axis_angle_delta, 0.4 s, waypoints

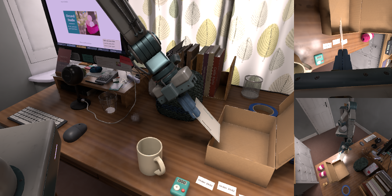R 546 114 210, 49 -42 -76, 58 -50 64, 0. Camera 308 -265 524, 22 83 -52, 96 -29 -4

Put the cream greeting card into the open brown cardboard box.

position: 12.4 -4.9 -2.5; rotation: 0.53 0.62 -0.57 6.5; gripper: 0.0
